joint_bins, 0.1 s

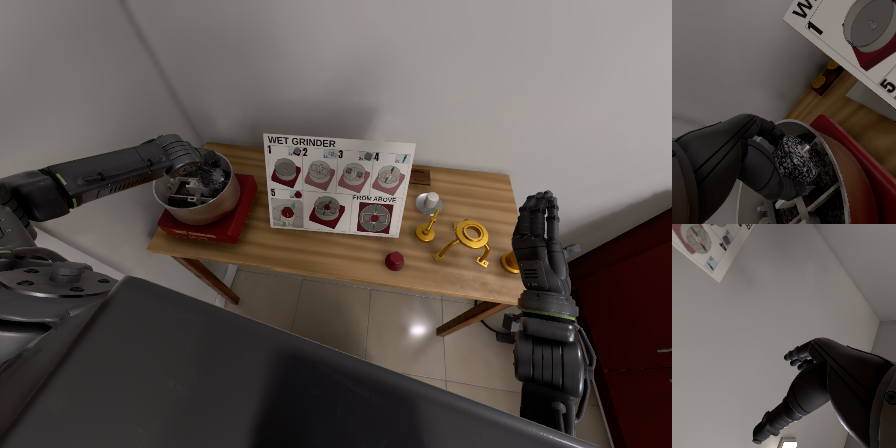R joints -29 12 0 140 -21 -4 -41, 429 -229 417, 88 -47 6, 41 82 40, 81, tips 13 -10 103, 18 89 104, 3 90 105, -11 90 102, -24 88 86. L joints 28 75 -54 89 37 -41 46, 487 517 196, -4 21 -98, -98 -22 0, 50, tips 12 -8 104, 20 -71 105, 6 -71 105, -8 -35 47, -18 -35 43. Torso joints 884. Base. Head 19 59. Camera 117 24 779, 49 16 -86, 32 -95 0

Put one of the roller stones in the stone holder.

128 128 128 128 128 128 128 255 128 128 128 128 128 128 128 128 128 128 128 128 128 128 128 128 128 128 128 128 128 128 113 128 128 128 128 128 128 128 128 128 128 128 128 128 128 128 128 128 128 128 128 128
